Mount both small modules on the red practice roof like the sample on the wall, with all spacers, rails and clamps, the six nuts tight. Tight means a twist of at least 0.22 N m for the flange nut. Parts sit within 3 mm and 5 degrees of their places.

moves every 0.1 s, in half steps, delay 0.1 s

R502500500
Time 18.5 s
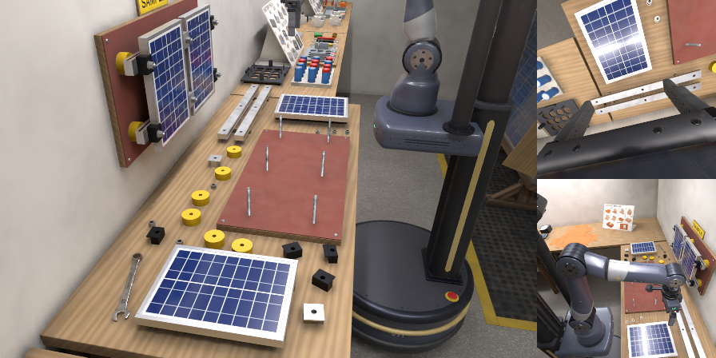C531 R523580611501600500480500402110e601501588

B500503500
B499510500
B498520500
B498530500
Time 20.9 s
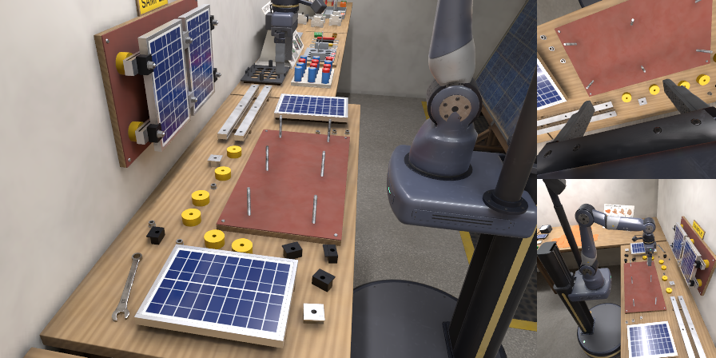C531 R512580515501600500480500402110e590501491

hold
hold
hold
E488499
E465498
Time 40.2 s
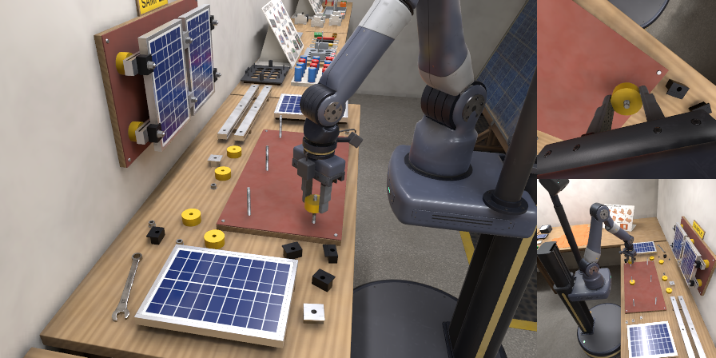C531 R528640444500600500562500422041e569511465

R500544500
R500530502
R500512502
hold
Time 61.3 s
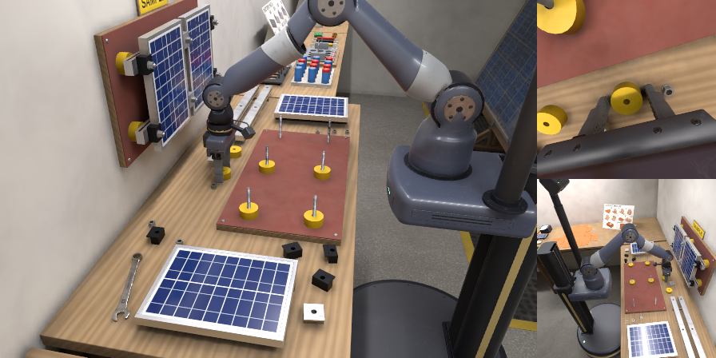C531 R471652501500600500480500402049e535538494

R502500501
hold
hold
R505494503500500500492
R505484505
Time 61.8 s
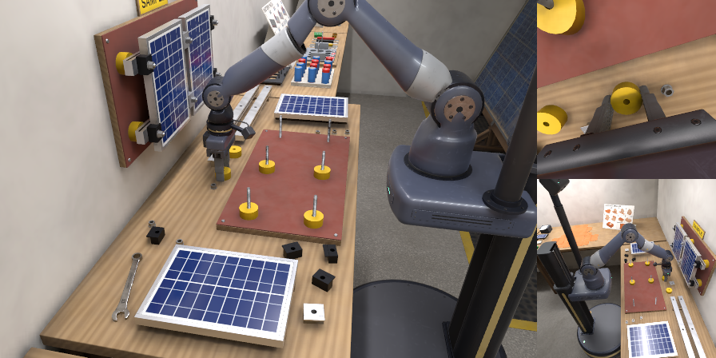C531 R471652501500600500481500402043e535537494

R514472517
R529464536
R543454557
R556444575
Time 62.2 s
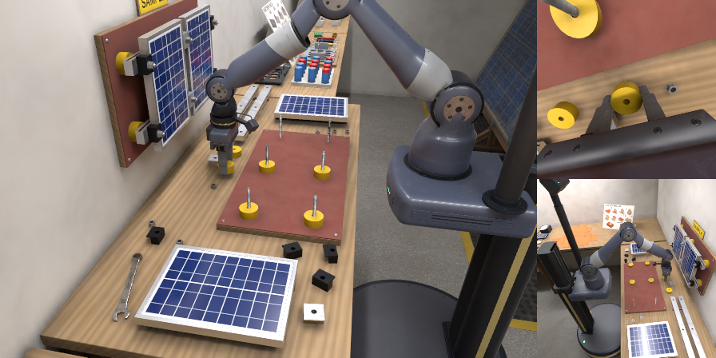C531 R476646507500600500481500402043e541531498

R564436583
R566434585
R567434587
R567436589
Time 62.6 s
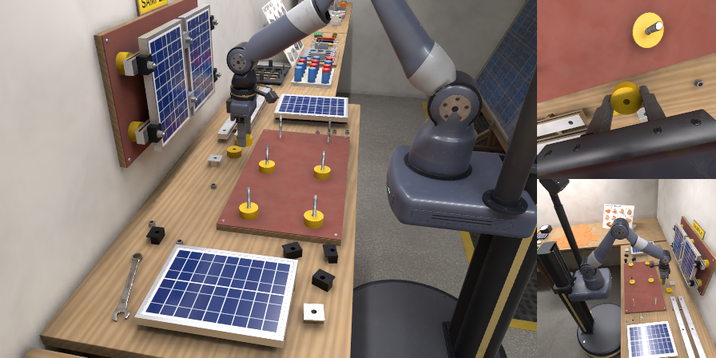C531 R489632525500600500480499402043e555520505

R567436587
R567432589
R563438579
R557444572
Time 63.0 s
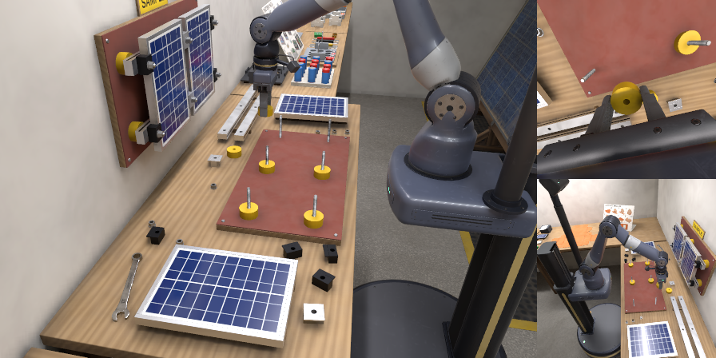C531 R504618544500600499480499402043e568513510

R543458555
R528472536
R514486517
R506494507
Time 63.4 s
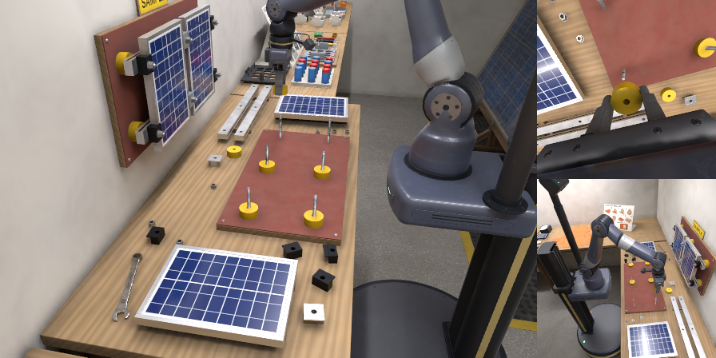C531 R512610554500600500481500402043e573511512

hold
hold
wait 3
R501500498
hold
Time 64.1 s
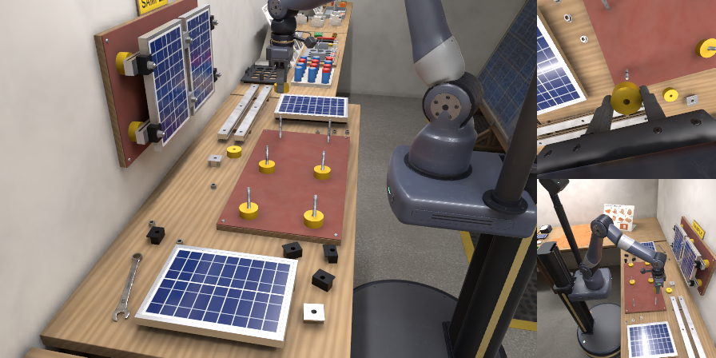C531 R512610555500600500480500402043e573511512

hold
hold
R500510500
R500524500
R500546498
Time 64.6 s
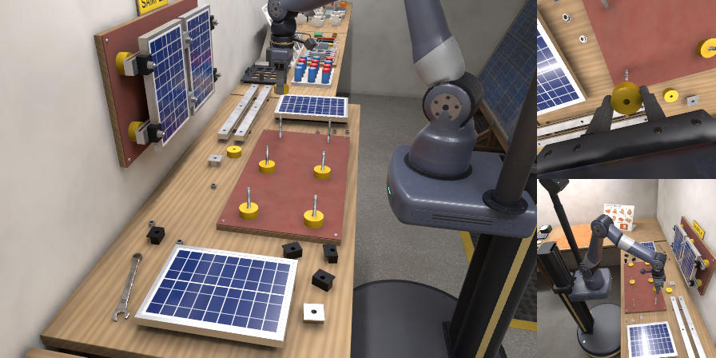C531 R512612555500600500480500402043e572511512

R500562498
R500564500
R502556500
R502538500
